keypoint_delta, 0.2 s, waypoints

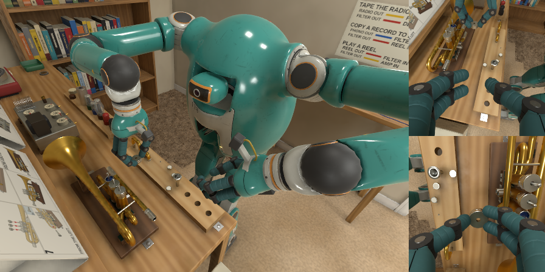R -158 424 421, -1 100 0, -67 0 -75, 15, tips 0 -17 145, 12 16 146, -12 16 146. L 35 363 305, -63 64 43, 55 -1 83, 21, tips 0 19 146, 12 -19 147, -12 -18 146. Base. Camera 1397, 4 63 77, 100 -6 0

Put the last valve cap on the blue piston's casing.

R470490470491500489509500511t500509497i500494498m500493498 L500500500502500503497500496t500500500i500500500m500500500 B500500500
